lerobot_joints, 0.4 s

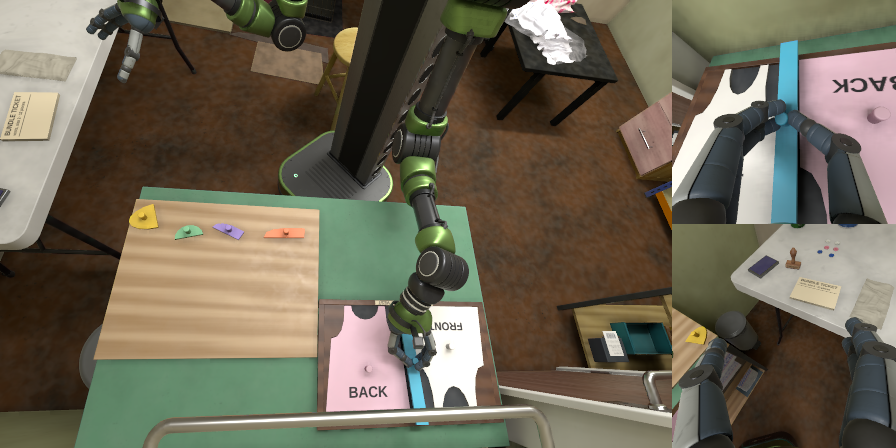R joints 23 2 131 50 -89 77, 569 -309 212, 77 -14 -62, -17 -98 0, 126, tips 0 -75 146, 12 74 147, -12 74 147. L joints 44 7 100 25 -69 68, 505 632 54, 32 71 -63, 71 -62 -33, 3, tips 0 12 145, 12 -7 146, -12 -10 146. Torso joints 558. Base. Camera 695 418 766, -37 -17 -91, -71 69 15
{"right_j1.pos": 22.9, "right_j2.pos": 1.8, "right_j3.pos": 130.8, "right_j4.pos": 49.6, "right_j5.pos": -89.4, "right_j6.pos": 77.2, "right_grip.pos": 100, "right_thumb_x.pos": 0.0, "right_thumb_y.pos": -74.9, "right_thumb_z.pos": 145.6, "right_index_x.pos": 11.5, "right_index_y.pos": 73.6, "right_index_z.pos": 146.7, "right_middle_x.pos": -11.5, "right_middle_y.pos": 73.6, "right_middle_z.pos": 146.7, "left_j1.pos": 44.4, "left_j2.pos": 7.3, "left_j3.pos": 100.1, "left_j4.pos": 24.6, "left_j5.pos": -68.6, "left_j6.pos": 68.5, "left_grip.pos": 3, "left_thumb_x.pos": 0.0, "left_thumb_y.pos": 12.1, "left_thumb_z.pos": 144.6, "left_index_x.pos": 11.5, "left_index_y.pos": -6.6, "left_index_z.pos": 145.9, "left_middle_x.pos": -11.5, "left_middle_y.pos": -10.1, "left_middle_z.pos": 146.2, "t1.pos": 558.0, "forward.pos": 0.0, "left.pos": 0.0, "turn_left.pos": 0.0}

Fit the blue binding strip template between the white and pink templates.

{"right_j1.pos": 22.9, "right_j2.pos": 1.8, "right_j3.pos": 130.8, "right_j4.pos": 49.6, "right_j5.pos": -89.4, "right_j6.pos": 77.2, "right_grip.pos": 100, "right_thumb_x.pos": 0.0, "right_thumb_y.pos": -74.8, "right_thumb_z.pos": 145.6, "right_index_x.pos": 11.5, "right_index_y.pos": 73.6, "right_index_z.pos": 146.8, "right_middle_x.pos": -11.5, "right_middle_y.pos": 73.6, "right_middle_z.pos": 146.8, "left_j1.pos": 42.9, "left_j2.pos": 8.3, "left_j3.pos": 99.1, "left_j4.pos": 20.2, "left_j5.pos": -69.6, "left_j6.pos": 71.0, "left_grip.pos": 0, "left_thumb_x.pos": 0.0, "left_thumb_y.pos": 5.6, "left_thumb_z.pos": 142.3, "left_index_x.pos": 11.5, "left_index_y.pos": -3.2, "left_index_z.pos": 144.5, "left_middle_x.pos": -11.5, "left_middle_y.pos": -2.0, "left_middle_z.pos": 143.1, "t1.pos": 558.0, "forward.pos": 0.1, "left.pos": -0.1, "turn_left.pos": 0.0}
